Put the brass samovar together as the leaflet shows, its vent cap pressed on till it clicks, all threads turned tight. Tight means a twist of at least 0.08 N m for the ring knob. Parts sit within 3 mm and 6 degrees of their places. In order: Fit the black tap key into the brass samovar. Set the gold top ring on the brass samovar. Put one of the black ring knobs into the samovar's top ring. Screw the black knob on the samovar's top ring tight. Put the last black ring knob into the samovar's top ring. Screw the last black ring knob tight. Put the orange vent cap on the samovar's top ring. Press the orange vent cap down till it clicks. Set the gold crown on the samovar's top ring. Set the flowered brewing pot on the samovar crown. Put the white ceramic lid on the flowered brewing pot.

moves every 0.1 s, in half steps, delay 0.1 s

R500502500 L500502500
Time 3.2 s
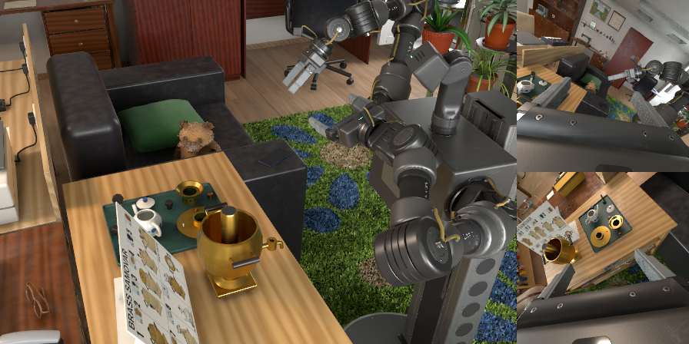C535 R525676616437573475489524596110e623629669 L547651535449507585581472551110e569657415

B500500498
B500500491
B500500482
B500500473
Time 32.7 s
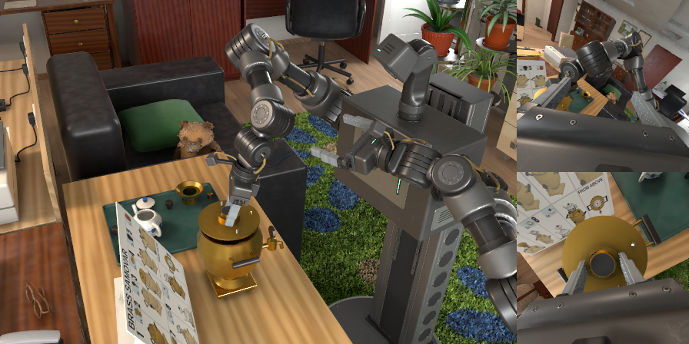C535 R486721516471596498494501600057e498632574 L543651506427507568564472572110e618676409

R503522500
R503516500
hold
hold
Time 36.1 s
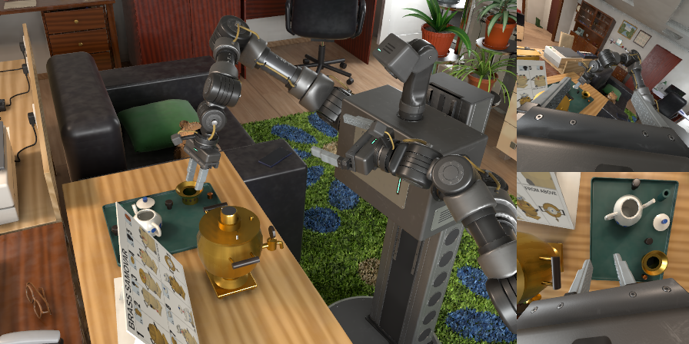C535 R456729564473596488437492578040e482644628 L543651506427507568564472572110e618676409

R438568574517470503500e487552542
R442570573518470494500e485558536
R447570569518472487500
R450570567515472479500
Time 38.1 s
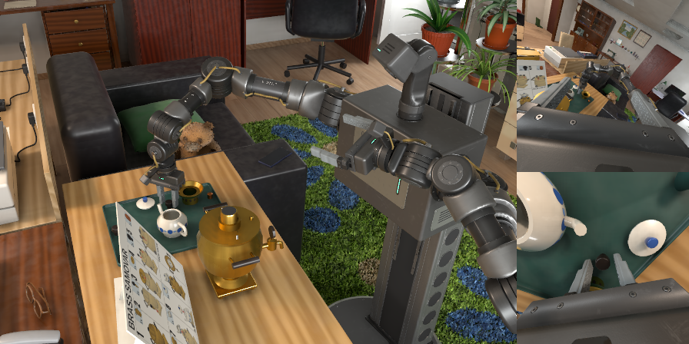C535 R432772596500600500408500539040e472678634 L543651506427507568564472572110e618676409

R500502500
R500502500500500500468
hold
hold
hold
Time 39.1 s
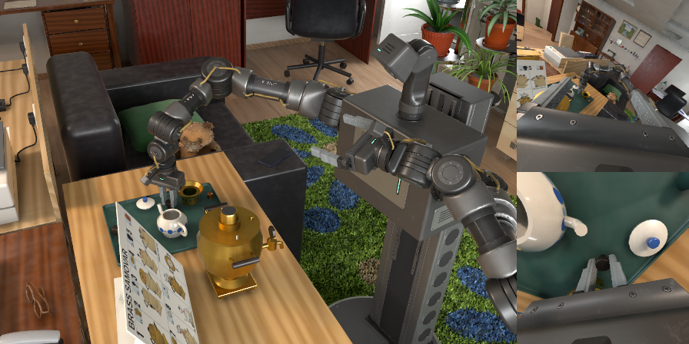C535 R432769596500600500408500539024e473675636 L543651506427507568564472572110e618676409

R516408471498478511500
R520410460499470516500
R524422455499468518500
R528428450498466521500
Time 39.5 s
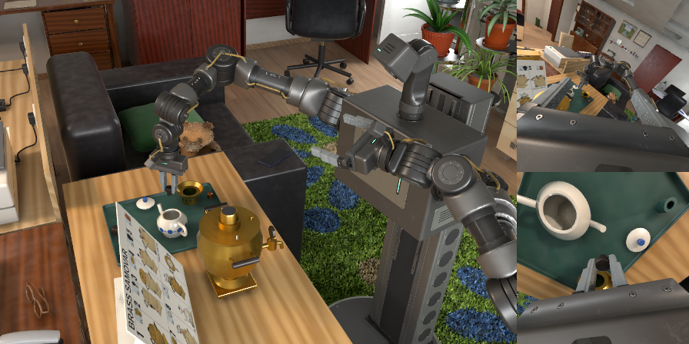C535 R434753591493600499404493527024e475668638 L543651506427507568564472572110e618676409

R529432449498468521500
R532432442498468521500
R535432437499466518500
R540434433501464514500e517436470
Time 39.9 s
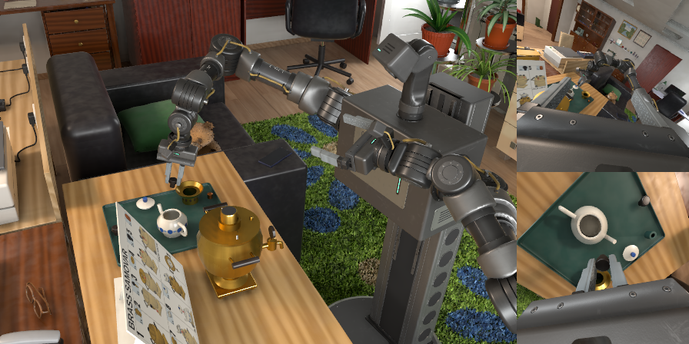C535 R440739580478597494402478504024e477660639 L543651506427507568564472572110e618676409

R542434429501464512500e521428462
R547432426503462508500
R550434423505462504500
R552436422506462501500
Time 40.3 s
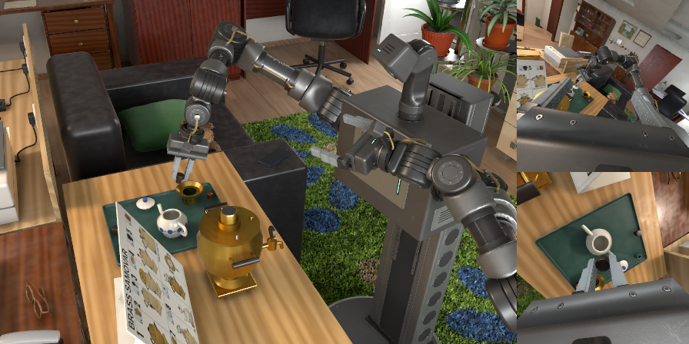C535 R448725566472595489407470479024e481648632 L543651506427507568564472572110e618676409

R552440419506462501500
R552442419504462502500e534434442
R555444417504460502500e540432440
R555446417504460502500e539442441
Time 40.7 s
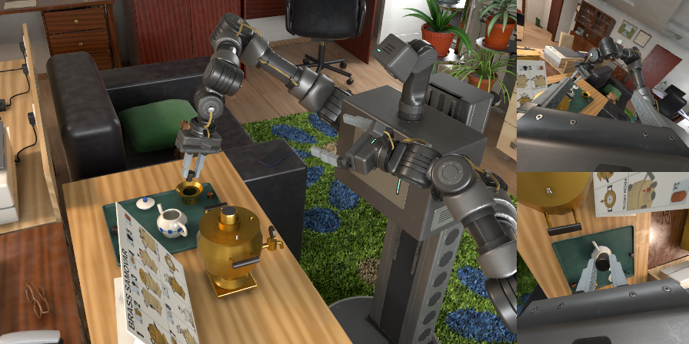C535 R458712550474595485416470454024e485638620 L543651506427507568564472572110e618676409

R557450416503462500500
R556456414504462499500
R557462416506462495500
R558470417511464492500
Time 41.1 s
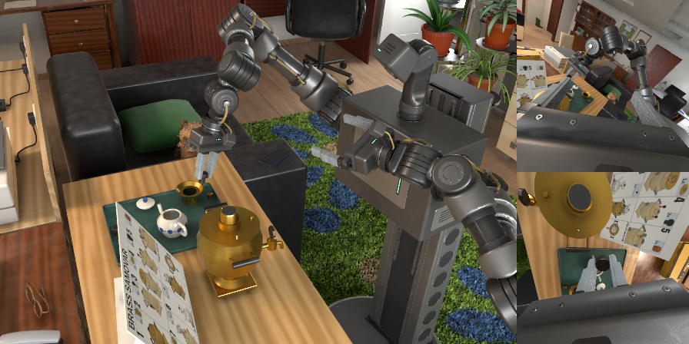C535 R470701533477596482432471433024e491629607 L543651506427507568564472572110e618676409

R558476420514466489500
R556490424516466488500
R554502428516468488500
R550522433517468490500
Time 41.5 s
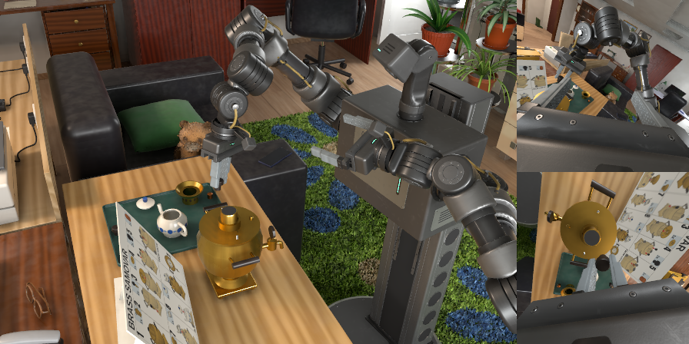C535 R482696515490599488452484414024e500625583 L543651506427507568564472572110e618676409

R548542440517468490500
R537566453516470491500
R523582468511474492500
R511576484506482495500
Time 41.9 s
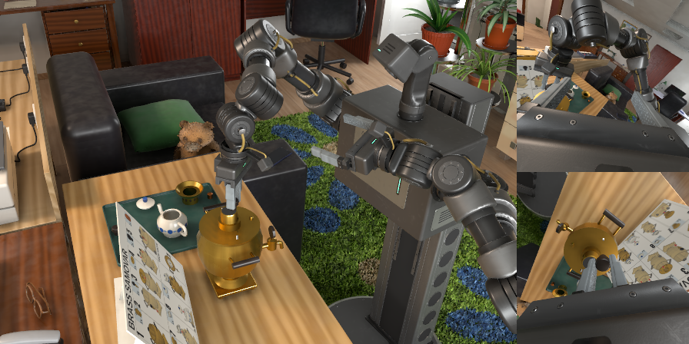C535 R490703504497600497468496405024e504628569 L543651506427507568564472572110e618676409

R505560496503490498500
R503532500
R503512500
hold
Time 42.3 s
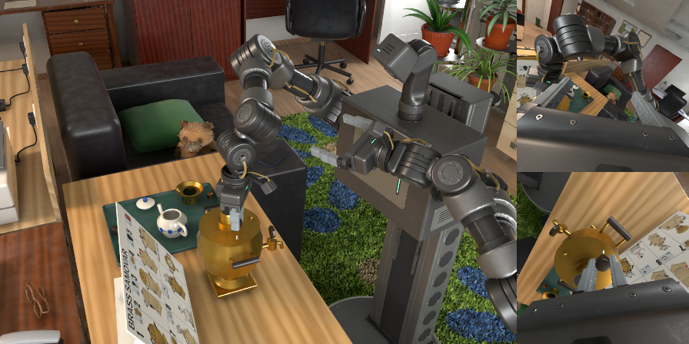C535 R492715502500600501477501403024e502635564 L543651506427507568564472572110e618676409

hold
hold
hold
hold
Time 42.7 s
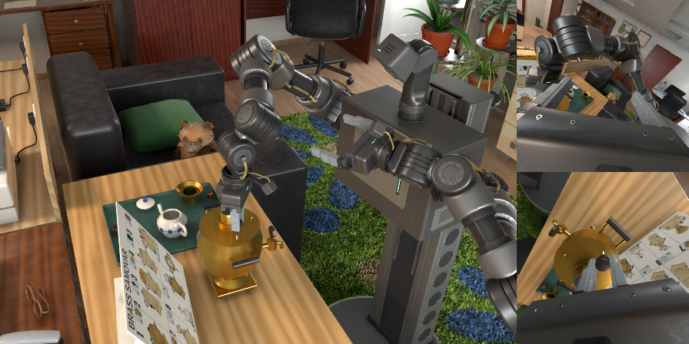C535 R492715502500600500477500403024e502635564 L543651506427507568564472572110e618676409

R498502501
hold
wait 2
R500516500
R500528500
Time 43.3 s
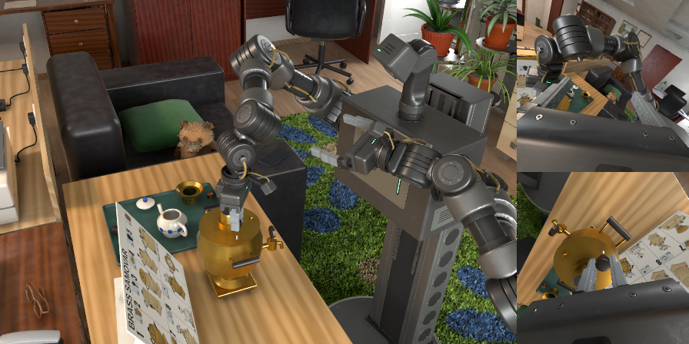C535 R492715502500600500477500403024e502635564 L543651506427507568564472572110e618676409

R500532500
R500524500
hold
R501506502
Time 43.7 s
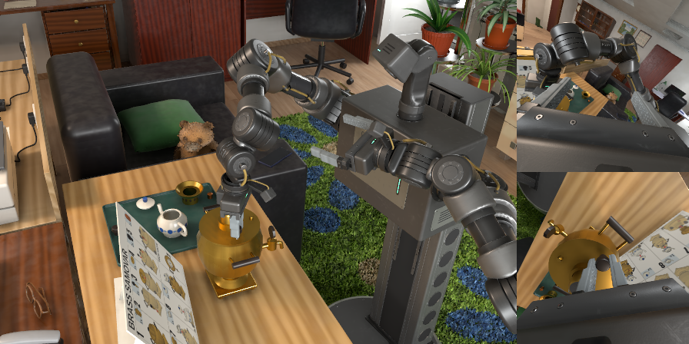C535 R492720502500600500477500403024e500637564 L543651506427507568564472572110e618676409

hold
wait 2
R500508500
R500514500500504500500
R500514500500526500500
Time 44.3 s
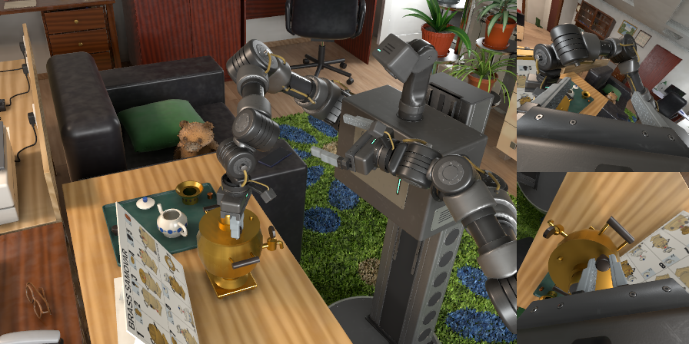C535 R492721502500600500476500403024e499638563 L543651506427507568564472572110e618676409

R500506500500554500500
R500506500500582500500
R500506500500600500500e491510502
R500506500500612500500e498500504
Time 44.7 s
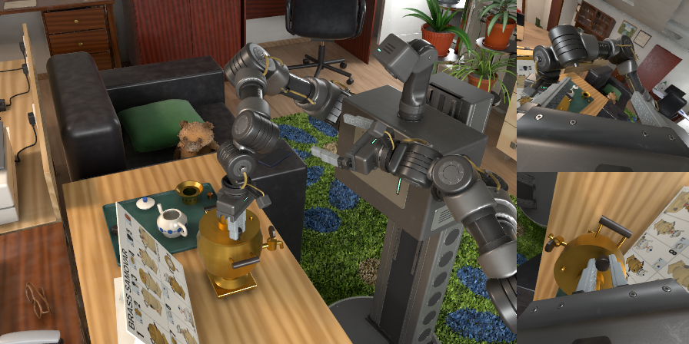C535 R492722502500600500447500415024e498640563 L543651506427507568564472572110e618676409

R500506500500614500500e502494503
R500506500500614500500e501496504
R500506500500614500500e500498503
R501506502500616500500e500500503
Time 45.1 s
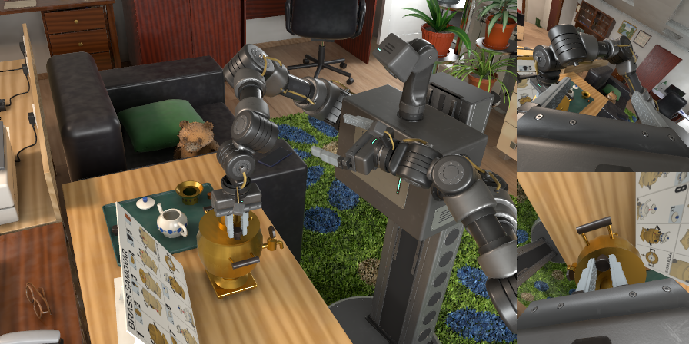C535 R492722502500600500403500477024e497641563 L543651506427507568564472572110e618676409

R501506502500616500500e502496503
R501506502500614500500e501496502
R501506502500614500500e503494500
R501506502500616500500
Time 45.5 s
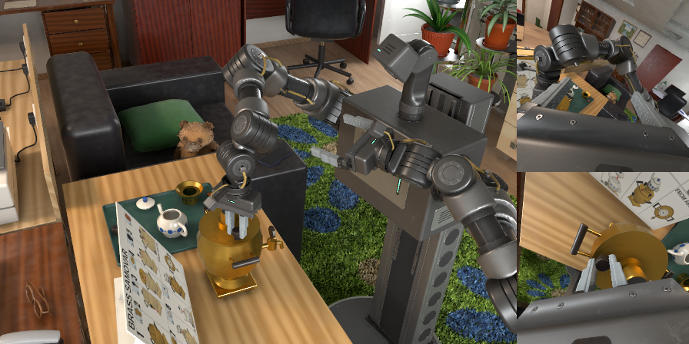C535 R492722502500600500415500553024e497641564 L543651506427507568564472572110e618676409

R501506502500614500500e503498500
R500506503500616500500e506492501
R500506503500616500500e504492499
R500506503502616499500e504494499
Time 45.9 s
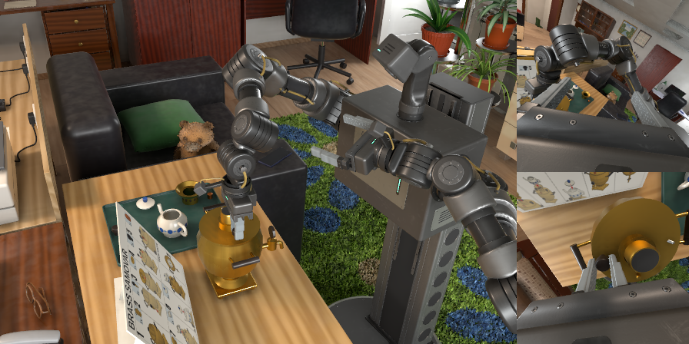C535 R492722502500600499477500597024e497641564 L543651506427507568564472572110e618676409

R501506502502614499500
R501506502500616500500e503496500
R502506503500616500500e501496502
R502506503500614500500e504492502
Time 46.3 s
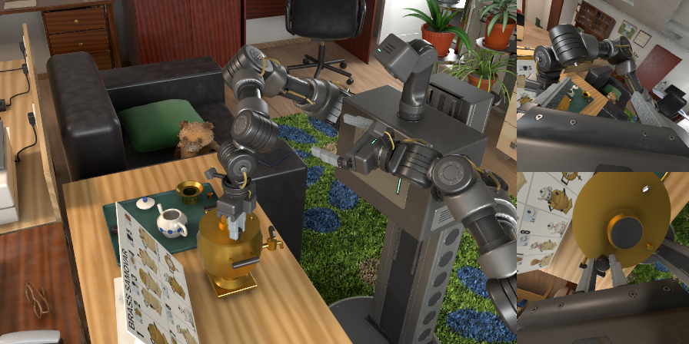C535 R492722502500600500554500584024e497641564 L543651506427507568564472572110e618676409

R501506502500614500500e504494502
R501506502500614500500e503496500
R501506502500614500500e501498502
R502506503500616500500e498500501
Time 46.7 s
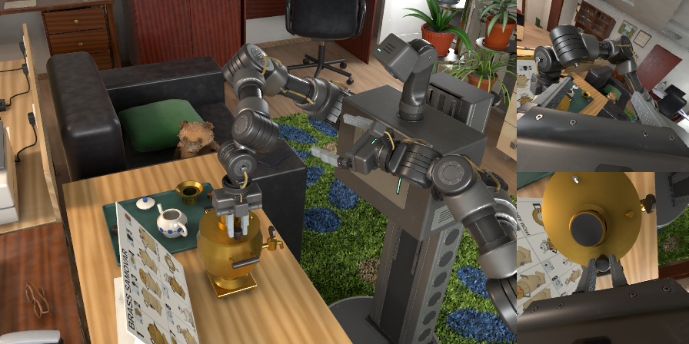C535 R492722502500600500599500512024e497641564 L543651506427507568564472572110e618676409

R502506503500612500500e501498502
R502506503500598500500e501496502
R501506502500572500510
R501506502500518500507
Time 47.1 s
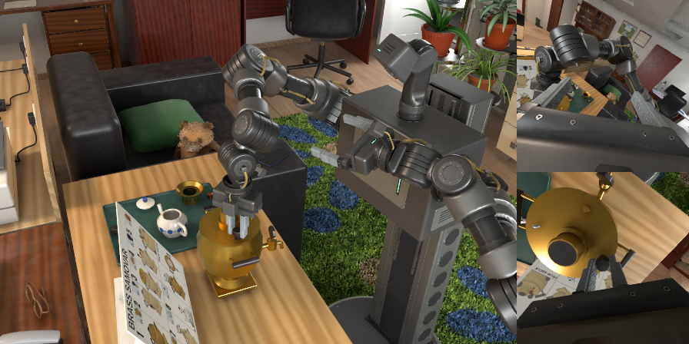C535 R492722502500600500586500449024e497641564 L543651506427507568564472572110e618676409

R501506502502462499500
R501504502500418500500e517476503
R502502499500396500500
R501500502500384500500
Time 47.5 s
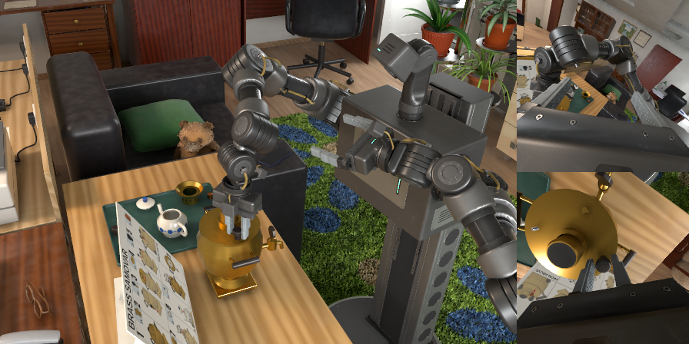C535 R492723502500600500592500462031e497640564 L543651506427507568564472572110e618676409

R500502500500382500500e524470502
R498502501500382500500
R500502500500382500500
R501502502500380500500
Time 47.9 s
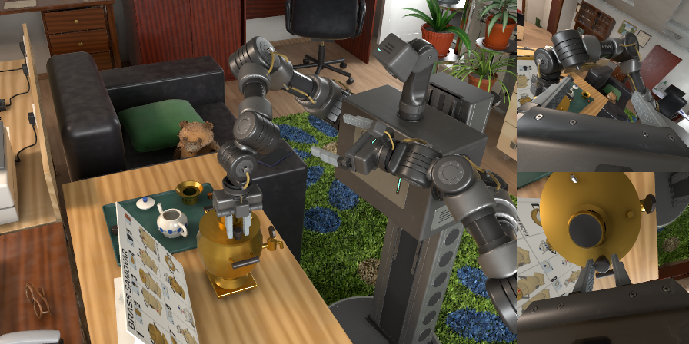C535 R492723502500600500591500540031e501635564 L543651506427507568564472572110e618676409

R500502500500382500500
R500502500500384500500e508490501
R500502500500382500500
R500502500500382500500e502496503
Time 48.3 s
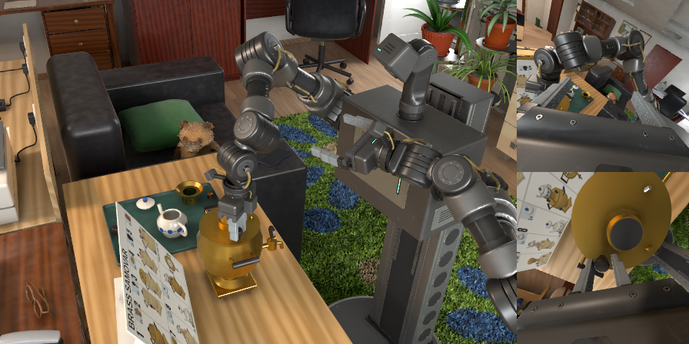C535 R492722502500600500533500595031e504632563 L543651506427507568564472572110e618676409

R501502502500382500500e500498503
R500502500500382500500
R500502500500382500500e502496503
R500502500500382500500e500500503
